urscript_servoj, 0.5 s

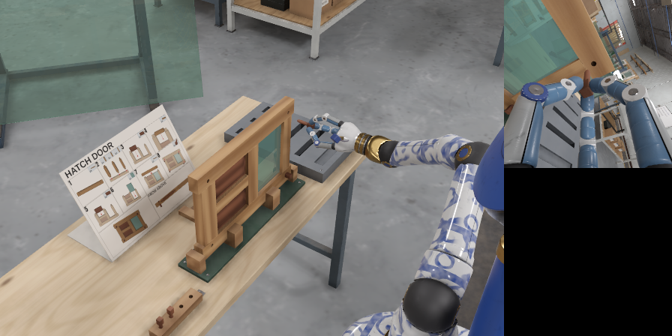R joints 88 58 46 90 -87 -40 90, 585 -448 257, 100 -4 -3, -2 -87 50, 10, tips 0 -15 146, 9 5 145, -12 6 146. Torso joints 512. Base. Camera -73 875 1286, 43 -65 -63, -84 -55 0
servoj([1.5440, 1.0103, 0.8112, 1.5686, -1.5111, -0.7035, 1.5733])
rq_move(237)
set_thumb([0.000, -0.015, 0.146])
set_index([0.009, 0.005, 0.145])
set_middle([-0.012, 0.006, 0.146])
set_torso([0.512])
set_base([0.000, 0.000, 0.0000])

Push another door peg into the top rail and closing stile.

servoj([1.5080, 1.0470, 0.8093, 1.5037, -1.5028, -0.7074, 1.5728])
rq_move(255)
set_thumb([-0.001, -0.004, 0.140])
set_index([0.006, 0.003, 0.144])
set_middle([0.000, -0.007, 0.138])
set_base([0.000, 0.000, -0.0001])
